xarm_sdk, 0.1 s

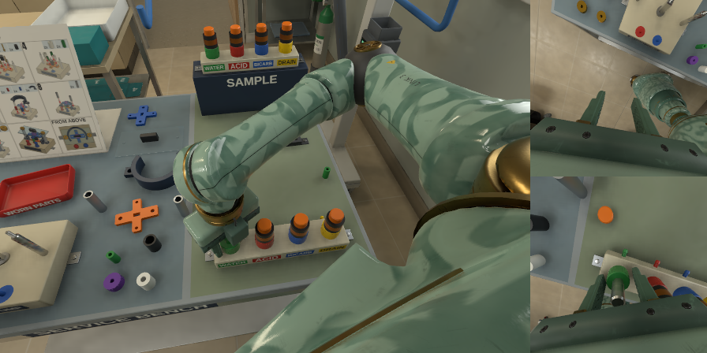R 326 -121 903, 1 0 -100, 4 -100 0, 47. L 399 366 1082, 0 0 -100, -35 -94 0, 47. Base. Head -39 52. Camera 128 -47 1357, 48 -38 -79, -63 -78 0
right.set_servo_cartesian([326.2, -120.7, 903.0, -179.8, -0.4, 2.1])
right.set_gripper_position(363)
left.set_servo_cartesian([398.7, 365.9, 1082.4, 179.8, 0.1, -20.2])
left.set_gripper_position(363)
base.move(0.0, 0.0, 0.0)
head.move(-38.7, 52.0)

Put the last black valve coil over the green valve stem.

right.set_servo_cartesian([326.7, -120.7, 915.6, -179.8, -0.3, 1.6])
left.set_servo_cartesian([398.7, 365.7, 1082.4, 179.8, 0.1, -20.2])
